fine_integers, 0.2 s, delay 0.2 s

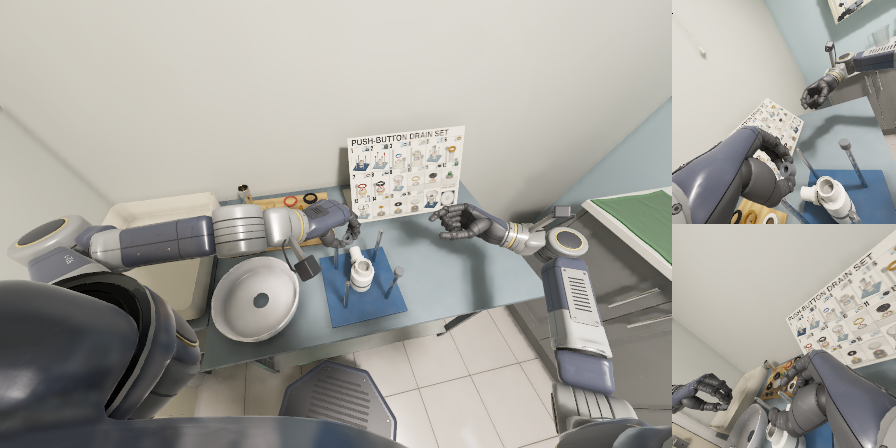R 477 -147 245, -42 89 -14, 90 43 0, 20, tips 15 22 125, 16 71 126, 6 43 75, -10 40 66, -21 39 60. L 382 59 259, 21 -30 -93, -79 51 -34, 13, tips 15 -34 123, 24 -62 125, 7 -61 125, -10 -43 56, -22 -41 51. Base. Head 13 52. Camera 106 18 663, 60 14 -79, 23 -97 0
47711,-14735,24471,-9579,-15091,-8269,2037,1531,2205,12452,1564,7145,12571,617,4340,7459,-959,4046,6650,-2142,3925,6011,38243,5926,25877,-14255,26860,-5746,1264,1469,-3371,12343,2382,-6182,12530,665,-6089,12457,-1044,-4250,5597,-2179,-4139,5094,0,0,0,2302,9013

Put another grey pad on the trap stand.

47524,-13231,29657,-9662,-14696,-8686,2118,1547,2123,12462,1552,7207,12576,614,4341,7475,-960,4050,6673,-2143,3926,5915,42279,3320,29967,-9873,25568,-12987,0,1669,-5471,11543,2139,-4830,12034,594,-5000,11930,-1067,-4282,5580,-2106,-4060,5147,10,5,1,2302,9009
